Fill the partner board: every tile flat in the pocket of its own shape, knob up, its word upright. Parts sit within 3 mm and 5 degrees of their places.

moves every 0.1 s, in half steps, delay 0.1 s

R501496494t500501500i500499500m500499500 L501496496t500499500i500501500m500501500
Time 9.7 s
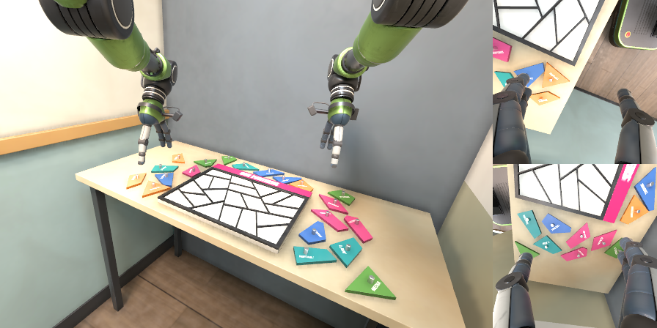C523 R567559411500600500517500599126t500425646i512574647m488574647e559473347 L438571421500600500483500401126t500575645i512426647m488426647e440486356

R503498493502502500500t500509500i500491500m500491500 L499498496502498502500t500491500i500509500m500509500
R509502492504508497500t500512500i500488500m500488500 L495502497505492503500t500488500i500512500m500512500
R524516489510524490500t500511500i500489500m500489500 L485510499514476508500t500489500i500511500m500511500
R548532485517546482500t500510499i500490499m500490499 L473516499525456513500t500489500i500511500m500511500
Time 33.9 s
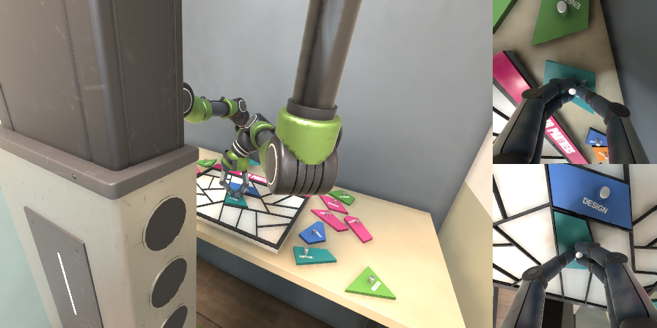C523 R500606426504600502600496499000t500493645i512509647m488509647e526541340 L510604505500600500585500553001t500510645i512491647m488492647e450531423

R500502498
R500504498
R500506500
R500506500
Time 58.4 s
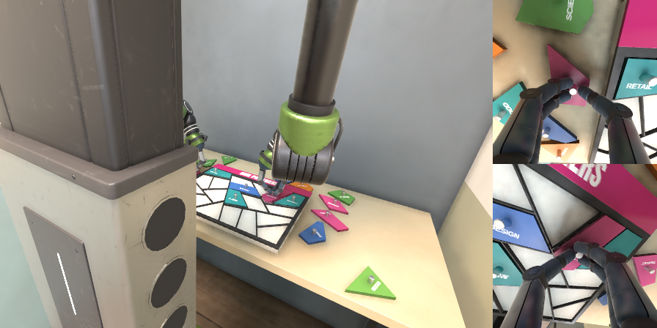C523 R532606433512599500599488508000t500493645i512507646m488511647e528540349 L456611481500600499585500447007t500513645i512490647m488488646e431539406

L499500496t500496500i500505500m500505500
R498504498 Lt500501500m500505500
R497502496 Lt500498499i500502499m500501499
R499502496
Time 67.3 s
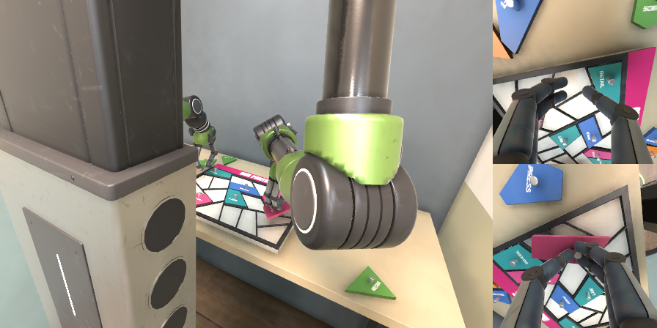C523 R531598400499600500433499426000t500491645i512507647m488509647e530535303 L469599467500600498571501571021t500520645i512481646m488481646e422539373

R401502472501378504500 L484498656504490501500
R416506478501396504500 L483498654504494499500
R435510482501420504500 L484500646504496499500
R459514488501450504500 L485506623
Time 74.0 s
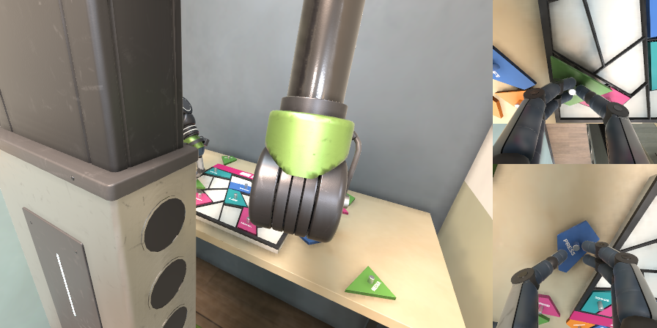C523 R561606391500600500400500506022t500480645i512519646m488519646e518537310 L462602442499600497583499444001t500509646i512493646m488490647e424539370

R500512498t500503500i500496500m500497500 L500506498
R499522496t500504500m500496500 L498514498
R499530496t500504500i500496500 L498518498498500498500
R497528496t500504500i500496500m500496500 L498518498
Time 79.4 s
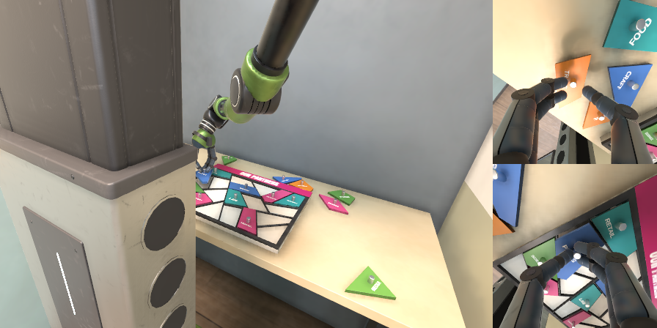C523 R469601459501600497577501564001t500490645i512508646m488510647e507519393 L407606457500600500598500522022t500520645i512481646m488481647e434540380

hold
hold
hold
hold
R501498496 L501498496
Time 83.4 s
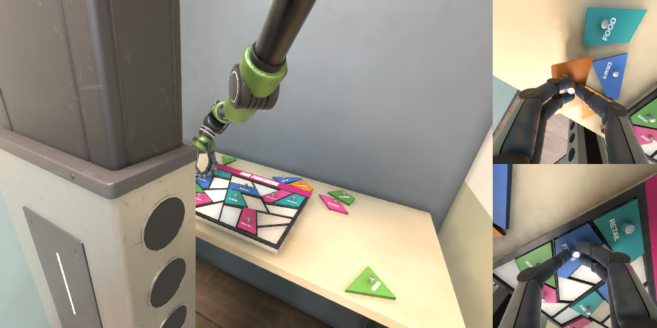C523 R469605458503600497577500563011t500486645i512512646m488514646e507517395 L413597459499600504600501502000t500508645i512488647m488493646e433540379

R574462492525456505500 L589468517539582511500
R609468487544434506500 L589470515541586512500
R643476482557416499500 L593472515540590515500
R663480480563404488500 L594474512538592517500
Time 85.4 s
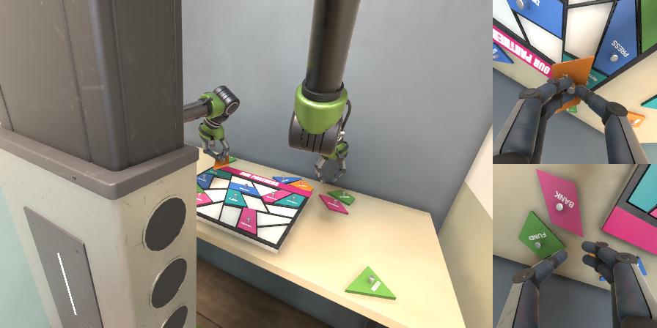C523 R591599452498600500400498492021t500481645i512518646m488518646e541532371 L483591466521594527402520508000t500508645i512488647m488493647e429541388

R575520496501454496500 L558532495476628543500
R540522498504474497500 L555522491482632532500
R514522497 L553512490489636518500
R502518498 L551506488496638509500
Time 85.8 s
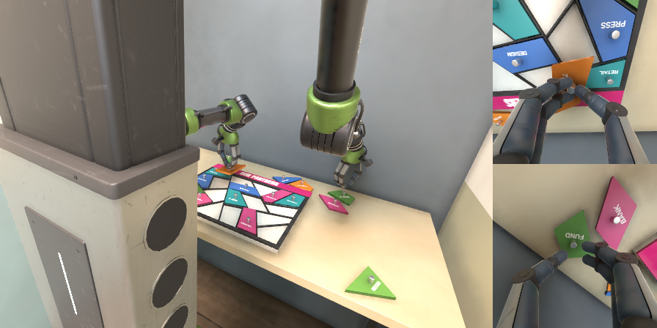C523 R606602451499600499408499461021t500481645i512518646m488518646e547531371 L493597465505600503428502569000t500508645i512488647m488493647e437540395

R498514498 L551502488498636502500
R498510498 L549502490500632500500
L544504494502616498500
L534506495502592498500
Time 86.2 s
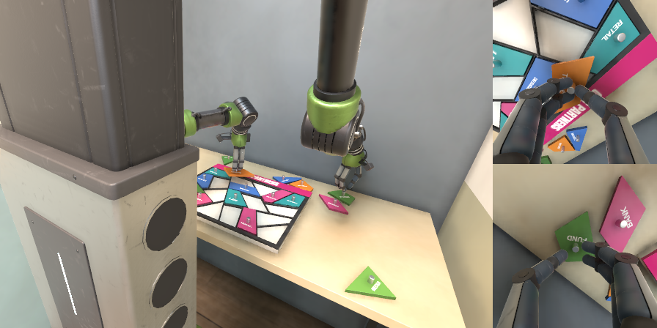C523 R606605451500600500409500459021t500481645i512518646m488518646e547531371 L502598463500600498496502600000t500508645i512488647m488493647e435540393

R500500500 L522510496501560496500
L509512496501532496500
L502512498
L500512498500504498500
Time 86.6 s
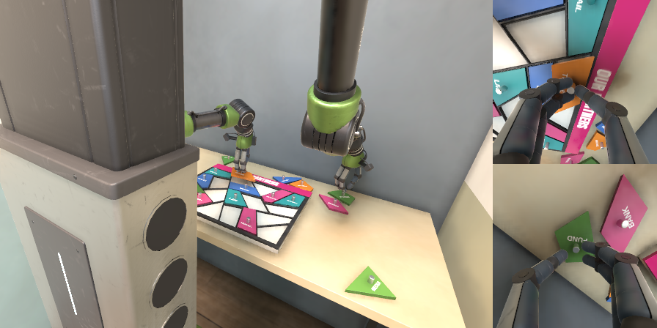C523 R606606451500600500409500459021t500481645i512518646m488518646e547531371 L506600463500600498537502593000t500508645i512488647m488493647e434540392

L500508498
L500506498
hold
hold
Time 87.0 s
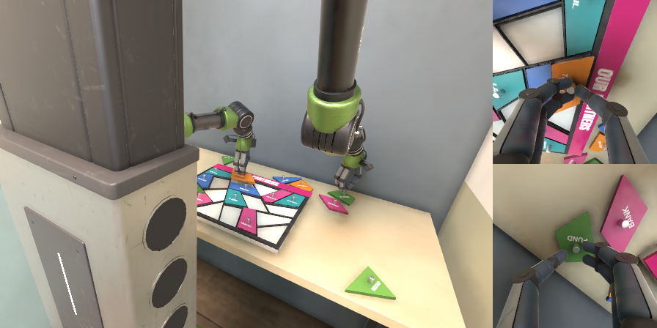C523 R606606451500600500409500459021t500481645i512518646m488518646e547531371 L507602463500600498539502592000t500508645i512488647m488493647e433540392

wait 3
R498498498
R496498499 L496500501
hold
hold
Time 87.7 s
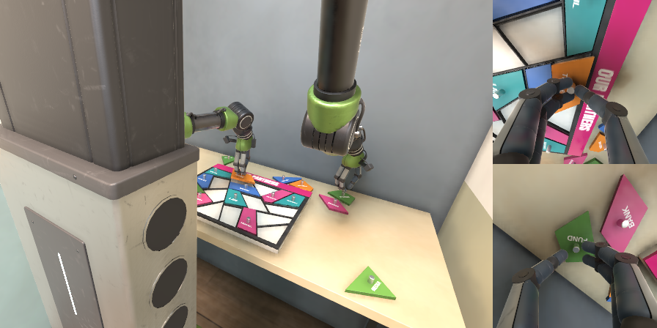C523 R606606451500600500409500459021t500481645i512518646m488518646e547531371 L506602463500600498538502592000t500508645i512488647m488493647e433540392

L498498498
hold
hold
R498510500t500505500i500496500m500496500 L500504498498498500500
R498522502498500500500 L500510498498498498500
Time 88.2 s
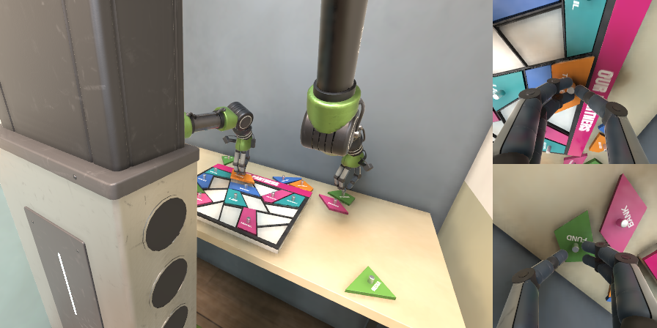C523 R606606451500600500409500459021t500481645i512518646m488518646e547531371 L506602463500600498538502592000t500508645i512488647m488493647e433540392

R498530502m500496500 L500516498496496499500
R500528502t500505500i500496500m500496500 L500518498
R500520500t500505500i500496500m500496500 L500516498
Rt500505500i500496500m500496500 L498514498
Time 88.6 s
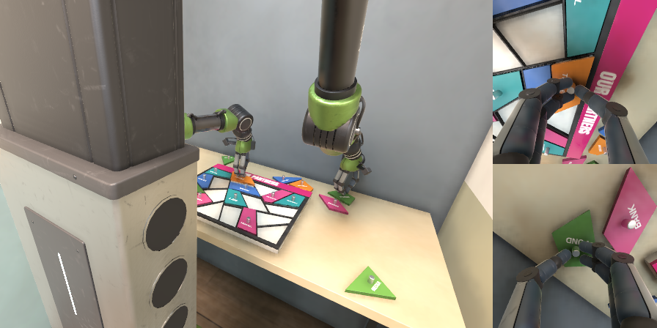C523 R606610452500600499409499459010t500487645i512514646m488513646e548530373 L506604463501600496537503593000t500508645i512488647m488493647e434540392

Rt500505500i500496500m500495500 L498510498
Rt500505500i500496500m500495500 L498508500
Rt500500499i500496500m500495500 L498506498
R498500498t500502498i500499499m500499499
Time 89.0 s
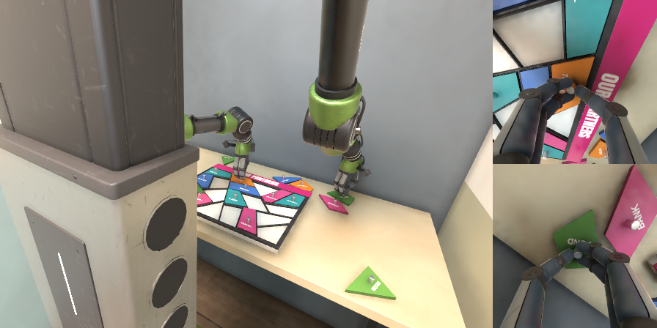C523 R606611452500600499409499459002t500491646i512510647m488509647e548530373 L506606463501600496537503593000t500508645i512488647m488493647e434540393

Rt500503498i500499499m500499499 L497502496
Rt500505499i500498499m500499499 L499502494
L501502496
R500496498
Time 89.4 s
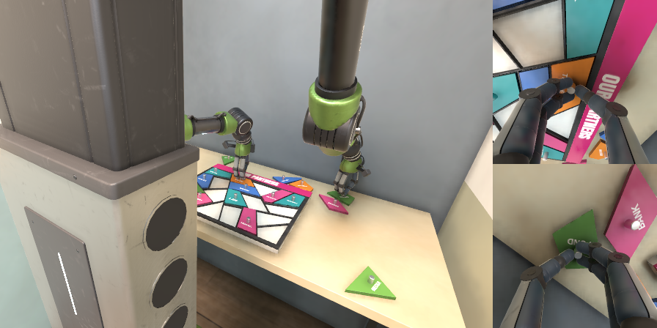C523 R606611452500600499409499459001t500491645i512510646m488509646e548530373 L506607463501600496537503593000t500508646i512488647m488493647e434540393

R498488498 L500500500
R498478498
R498464498
R498456498 L498500498
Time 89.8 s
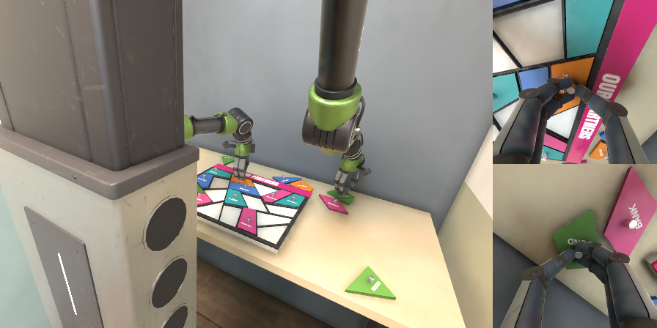C523 R606610452500600499409500459001t500492645i512510647m488509647e548530373 L506607463501600496537503593000t500508645i512488647m488493647e434540393

R500462498
hold
hold
hold
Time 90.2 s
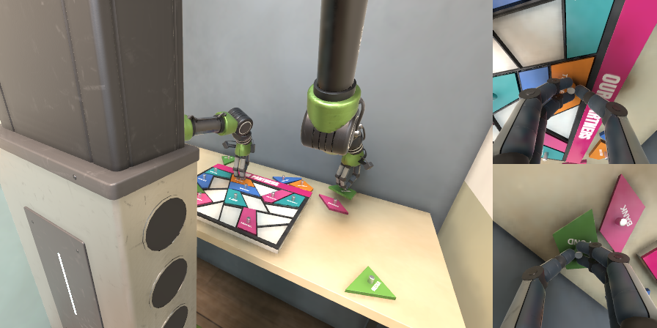C523 R606605452500600500409500459001t500492645i512510647m488509647e547531372 L506607463501600496537503593000t500508645i512488647m488493647e434540393

hold
R496486499 Lt500499500i500502500
R490474500 Lt500499500i500501500
R469464500500506498500 L498498498t500502500i500498500m500498500
R443462501500512500500 L498494498t500503500i500497500m500497500
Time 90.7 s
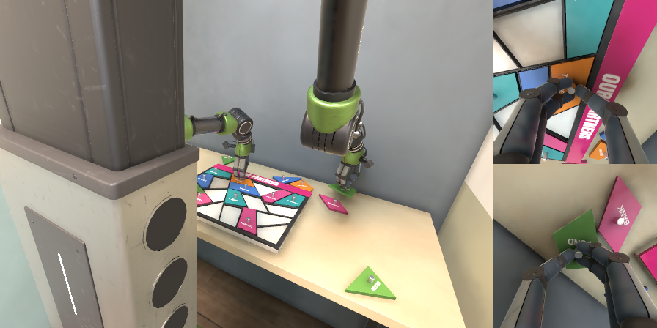C523 R606602452500600500409500459001t500492645i512510647m488509647e547531371 L506607463501600496537503593000t500508646i512488647m488493647e434540393

R404470500500520500500 L498482498t500505500i500496500m500495500
R372482503500526500500 L496470501t500509500i500492500m500490500
R347492501498530500500 L484460503500496498500t500509500i500492500m500489500
R340496503498530500500 L467458507500488500500i500496500m500493500
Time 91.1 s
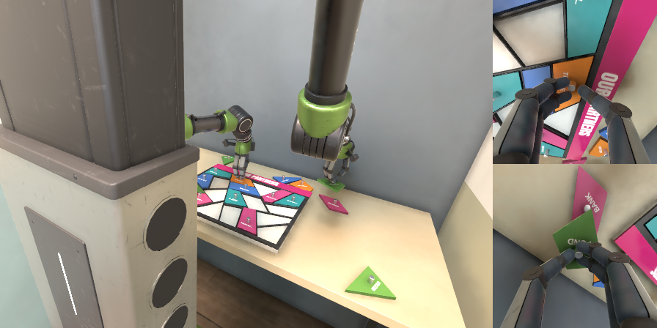C523 R590598452500600500405500469001t500492645i512510647m488509647e541534368 L506604463501600496537503593013t500515646i512482647m488487646e434540392

R336498504498530502500 L432466515502476500500i500501500
R335500502500530502500 L397478524502464502500i500502500
R333500502500528502500 L364488533502452502500
R333500502498528502500 L346494536502444502500
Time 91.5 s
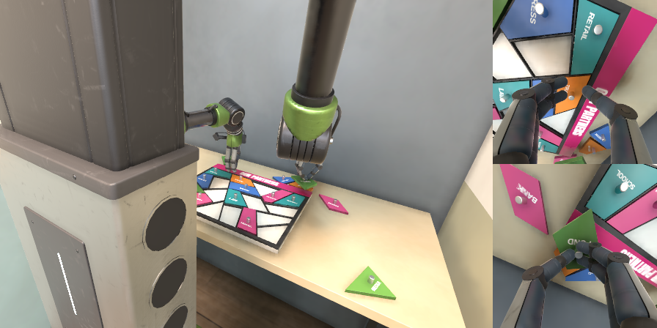C523 R564598453500600500401500486001t500492645i512510647m488509647e532536366 L495599466502600497524503597021t500520646i512481647m488482647e430541389

R333500502498526502500 L336496538502438502500
R333500502498526502500 L334498538502434502500
R333500502498524502500 L334498538503432504500
R334500504498524502500 L334498538503432504500
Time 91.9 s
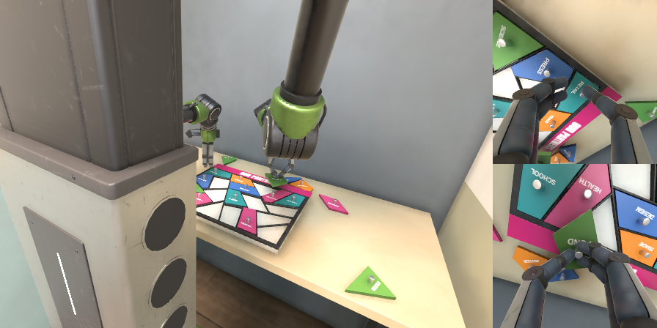C523 R537598453499600499400499501001t500492645i512510647m488509647e525535367 L469599472503600498490502599021t500520646i512481647m488482647e425540382

R336500504498524502500 L334500538501432506500
R336500504498524502500 L334500538501432504500
R337500501498524502500 L339500540501432506500
R345500502500524502500 L344502537501436504500
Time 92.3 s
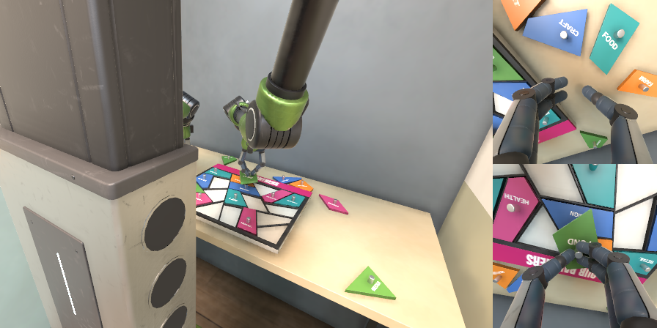C523 R511599454499600499401499514001t500492645i512510647m488509647e517533373 L442599479502600499454502589021t500520646i512481647m488482647e426540380

R370504501500522502500 L369508530503446506500
R402508499500516502500 L399514524503460504500
R440512497499510504500 L439520512501476504500
R471512498 L471522506
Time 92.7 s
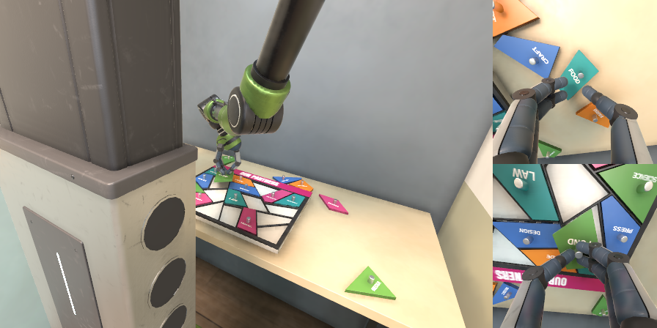C523 R490600454499600500403499525001t500492645i512511647m488509647e508527380 L422601484501600500430500572021t500520646i512481647m488482647e429540384

R491512498500502502500 L490520502500494502500
R498510498 L498518498
R500508498 L500514498
L500510498
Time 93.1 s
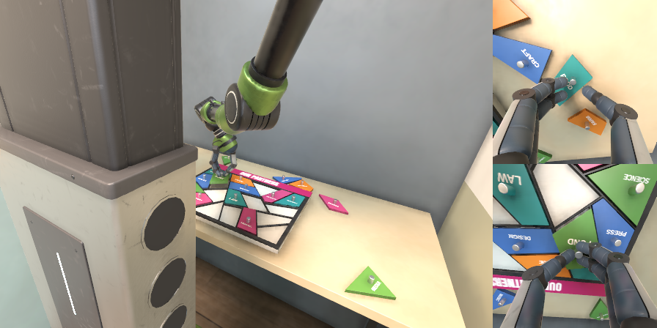C523 R488602454498600499404498527001t500492645i512510647m488509647e506526382 L419604484500600500428500569021t500520646i512481647m488482647e429541386

R500502498
hold
hold
hold
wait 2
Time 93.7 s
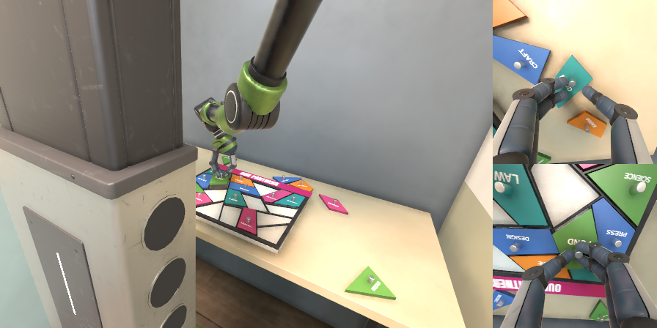C523 R488602455498600499404498526001t500492645i512511647m488509647e506526382 L419605485500600500427500569021t500520646i512481647m488482647e429541386

R503498495 L503498495
hold
hold
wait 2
R502504498 L502510498t500494500i500506500m500505500
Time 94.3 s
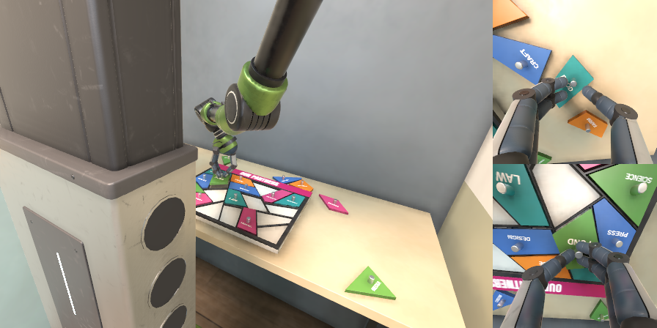C523 R488602454498600499404498526001t500492645i512510647m488509647e506526382 L420605484500600500427500569021t500520646i512481647m488482647e429541386

R502510498498502502500 L501524496
R502516498 L501530496i500506500m500505500
R502516498 L501530496t500494500i500506500m500505500
R501514496 L502520498t500494500i500506500m500505500
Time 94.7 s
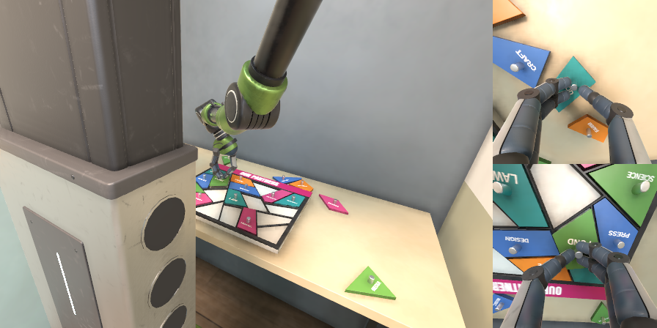C523 R488604454497600499404497527001t500492645i512511647m488509647e506526383 L420609484500600500427500569010t500514646i512487647m488486647e429541386

R502510498 L502512498t500494500i500506500m500505500
R502508498 Lt500494500i500506500m500505500
R502506500 Lt500498499i500502499m500501499
R500506500 Lt500497498i500503498m500502499
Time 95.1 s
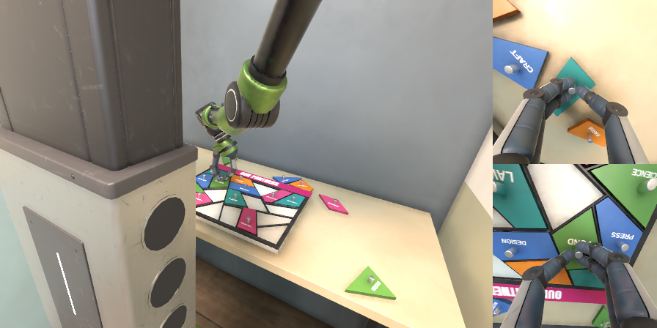C523 R488606454497600499404497527001t500492645i512511647m488509647e506525383 L420611484500600500427500569001t500509647i512492648m488490647e429541386

R500504498 Li500502498
R499504496 L500500498
R501502494
hold
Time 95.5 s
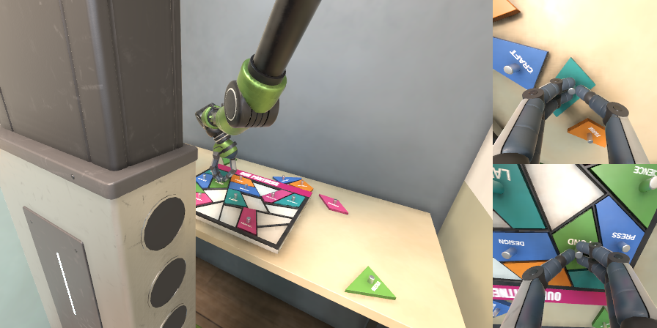C523 R488607454497600499404497527000t500492645i512511647m488509647e505525384 L420611484500600500427500569001t500509645i512492647m488490647e429541386

R503500495
L501490496
R502500498 L502478498
L502464498
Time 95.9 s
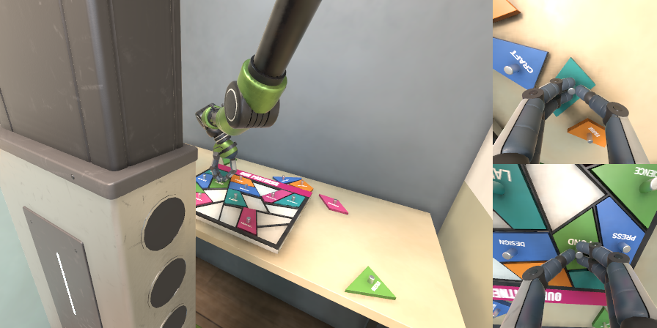C523 R488607454497600499404497527000t500493645i512511647m488509647e506525384 L420611484500600500427500569001t500509645i512492647m488490647e429541386

L502454498
L502462498
hold
hold
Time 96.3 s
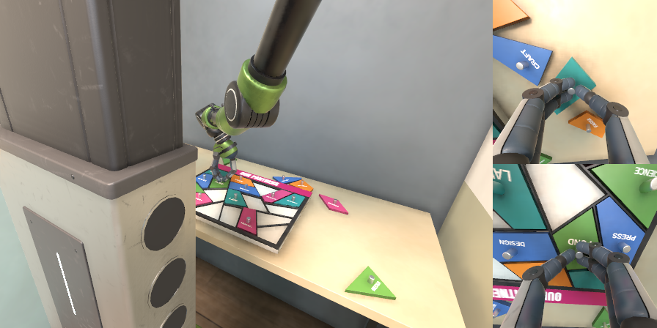C523 R488607454497600499404497527000t500493645i512511647m488509647e506525384 L420605484500600500427500569001t500509645i512492647m488490647e429541385

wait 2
Rt500502499
Rt500498500i500500499m500501500
Rt500492500i500505500m500506500
Rt500488500i500507500m500509500
